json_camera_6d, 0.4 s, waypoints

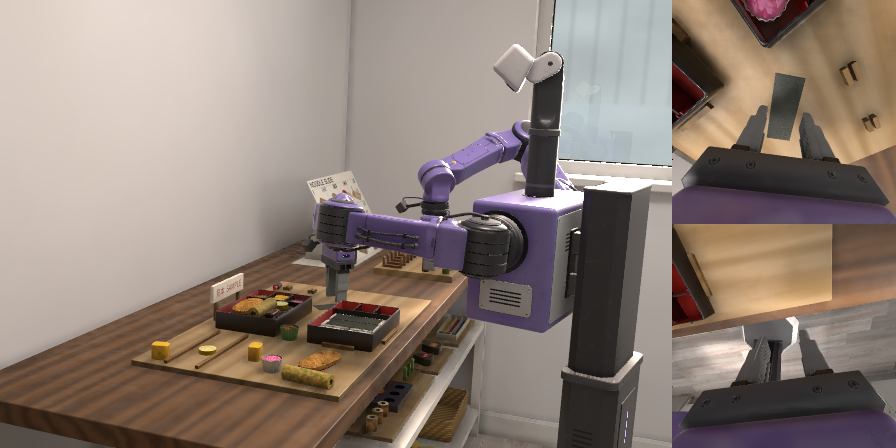R 235 97 1921, -3 99 17, 34 -15 93, 42. L 1 175 1946, -4 98 17, -41 -17 90, 46. Base. Camera 542, 4 -99 -17
{"right": {"position": [0.235, 0.097, 1.921], "rotation": [-0.940, -0.090, 0.329, 0.339, -0.147, 0.929], "gripper": 0.042}, "left": {"position": [0.001, 0.175, 1.946], "rotation": [-0.912, 0.035, -0.410, -0.409, -0.171, 0.896], "gripper": 0.046}, "base": [0.000, 0.000, 0.000]}

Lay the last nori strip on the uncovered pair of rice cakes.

{"right": {"position": [0.235, 0.096, 1.921], "rotation": [-0.941, -0.092, 0.324, 0.335, -0.149, 0.930], "gripper": 0.042}, "left": {"position": [0.000, 0.195, 1.949], "rotation": [-0.911, 0.030, -0.411, -0.409, -0.171, 0.896], "gripper": 0.046}, "base": [0.000, 0.000, 0.001]}
